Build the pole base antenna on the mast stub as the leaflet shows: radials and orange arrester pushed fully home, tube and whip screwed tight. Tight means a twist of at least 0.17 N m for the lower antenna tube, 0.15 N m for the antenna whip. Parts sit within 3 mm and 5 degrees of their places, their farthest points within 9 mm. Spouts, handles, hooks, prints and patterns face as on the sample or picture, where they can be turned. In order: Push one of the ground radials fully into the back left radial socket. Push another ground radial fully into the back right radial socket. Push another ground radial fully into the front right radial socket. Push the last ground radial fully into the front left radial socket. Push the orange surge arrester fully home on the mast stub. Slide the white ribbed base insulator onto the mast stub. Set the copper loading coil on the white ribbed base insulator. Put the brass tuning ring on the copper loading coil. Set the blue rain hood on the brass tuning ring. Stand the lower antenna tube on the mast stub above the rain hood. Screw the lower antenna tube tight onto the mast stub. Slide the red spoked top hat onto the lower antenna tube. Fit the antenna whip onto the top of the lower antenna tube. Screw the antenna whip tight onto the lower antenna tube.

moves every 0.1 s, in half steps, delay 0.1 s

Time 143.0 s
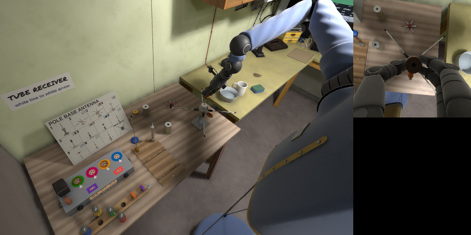C548 R560683465472592528572500570025t500476676i515523678m485524678e670567493

R502554494
R502546496e508546504
R502536496e514542502
R502524496e518534500
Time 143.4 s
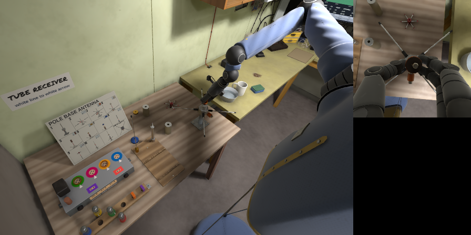C548 R560697465472592528572500570025t500476676i515523678m485524678e668575494

R500510496t500508497i500494499m500495499
hold
hold
hold
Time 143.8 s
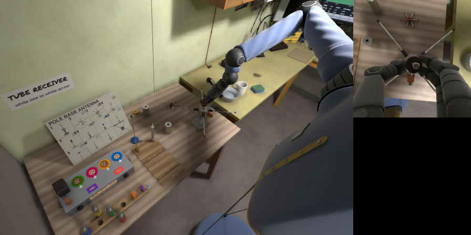C548 R560700465472592528572501570025t500477676i515523678m485524678e669579494

Rt500507498
R502498496t500498502i500504502m500504502
Rt500473508i500520505m500526507
Rt500448505i500552504m500547505
Rt500446500i500552502m500550501
Rt500459493i500540496m500537495
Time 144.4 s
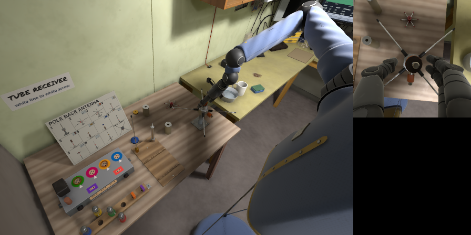C548 R560700465472592528572501570096t500440684i515558685m485558685e669579494

Rt500478494i500523494m500524494
Rm500513495
Rt500497499
R500492496t500503499i500498499m500498499
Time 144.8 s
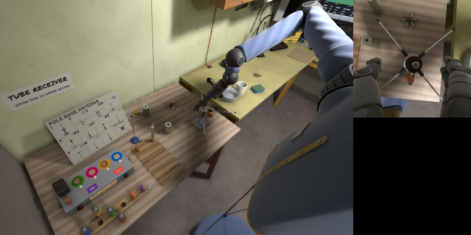C548 R560700465472592528572501570152t500409677i515589679m485589679e669579494

R498472498t500511499i500489499m500489499
R492450502t500511499m500488500
R466446522498500496500t500510499i500490499m500489499
R436452537494500492500t500507500i500489500m500488500
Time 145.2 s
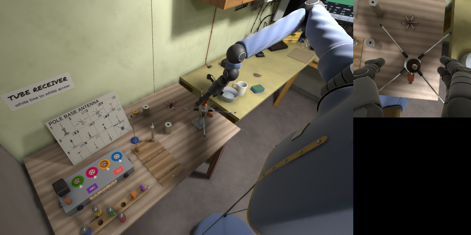C548 R559693466472592528572501570135t500421677i515579678m485578678e670577494

R420462527494500492500t500506500i500488500m500488500e430468509
R424472505496500494500t500506500i500488500m500488500e420468507
R442478490498500496500t500506500i500488500m500488500e434474503
R460482488498500498500t500507500i500488500m500488500
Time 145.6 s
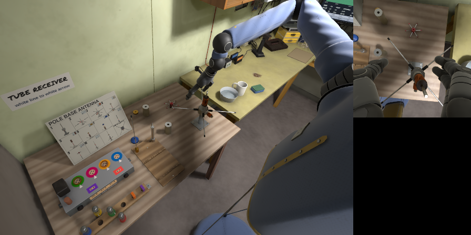C548 R542686471477594524572500570112t500429677i515564678m485563678e655569495

R482490490t500508500i500488500m500488500
R498494496500500500500t500509500i500488500m500488499
Rt500509500i500488495m500488494
Rt500509500i500488490m500488488
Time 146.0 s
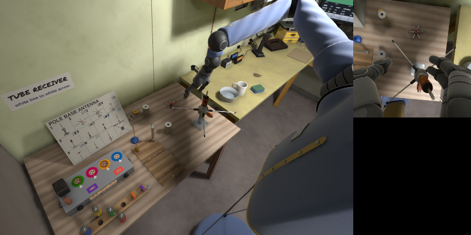C548 R539685470477595523572500570088t500439677i515550678m485549677e648567495

R498498496t500509500i500487483m500487484
Rt500510499i500490487m500491488
R498498496t500512493i500497493m500497494
Rt500512487i500498498m500499498
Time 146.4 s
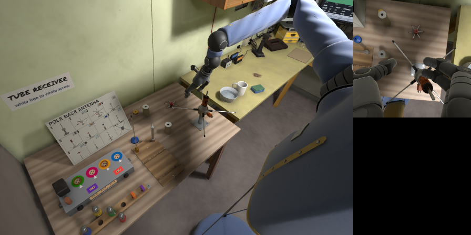C548 R539685469477595523571500570060t500451676i515534661m485533661e648567496

R500498496t500512484
Rt500508493i500499499m500498500
Rt500501504i500497499m500497500
Rt500497503i500499500m500499500
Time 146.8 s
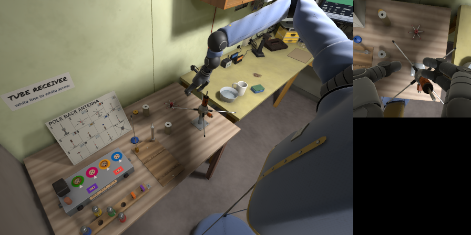C548 R539685469477595523571500570046t500464661i515533660m485533660e648567496

Rt500502495m500501500
Rt500501496m500500499 B503503500
Rt500502497i500498499m500498499 B510511500
Rt500499499i500500499m500499500 B516519500
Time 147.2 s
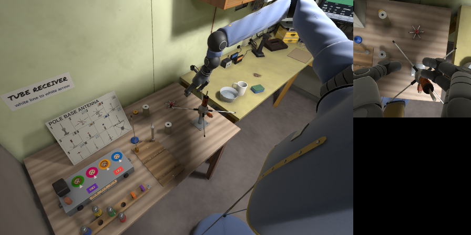C548 R538685469477595523571500570044t500465661i515532660m485531660e647567495

Rt500502498i500499499m500499500 B517520500
Rt500504498i500498500m500498500 B512513500
Rt500504498i500497499m500497499
Rt500500499i500502501m500502501
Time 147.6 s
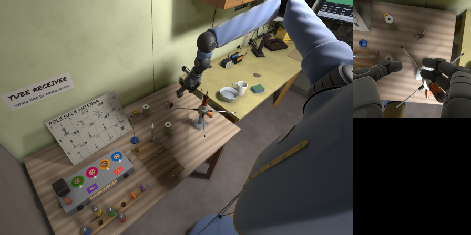C548 R526685467478595523571499570040t500467659i515530659m485530659e637567493

Rm500503501
hold
hold
hold
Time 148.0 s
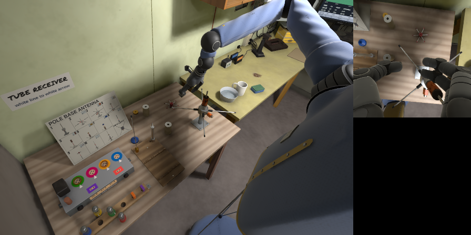C548 R530685468477595523572501570043t500467658i515532660m485532660e639567493

hold
hold
hold
R476504504498500498500
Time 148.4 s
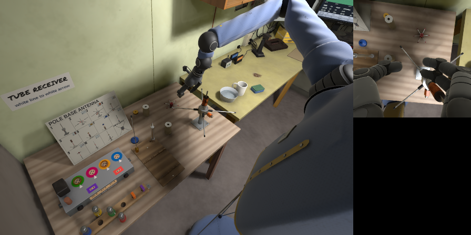C548 R528685467477595523571500570043t500466658i515532660m485532660e637567493

R442514512496500496500
R410524515494498492500
R394528521492498492500e396502495
R388528523492498492500
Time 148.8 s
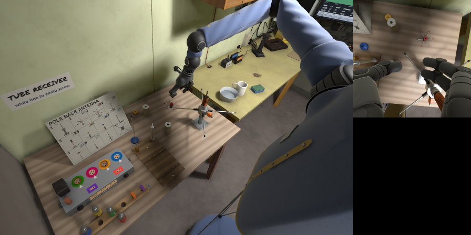C548 R514689470481596519571500571043t500466658i515532660m485532660e625568493

R388528523492498492500
R388528523492500492500
R386528525492500492500e378522473
R384530525492498492500e378524467
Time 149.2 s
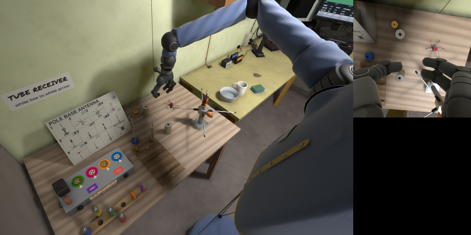C548 R489696476489599512570500571043t500466658i515532660m485532660e599569490

R386530525492498492500e376528459
R386532525492498492500
R390536525494498494500
R400554521494498494500
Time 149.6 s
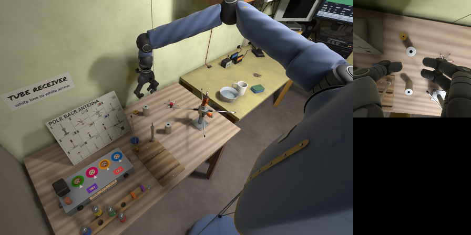C548 R464704482496600504569500572043t500466658i515532660m485532660e571575481

R416572517494500494500
R442590514
R466602508500500500500
R488598502
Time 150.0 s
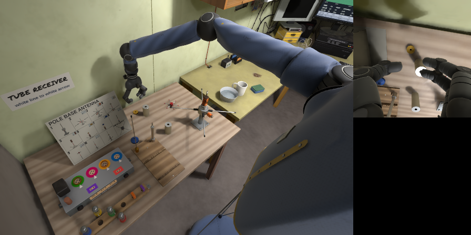C548 R447722486500600499569500572043t500466658i515532660m485532660e547589467

R500586500
R504564500
R504544496
R502520498
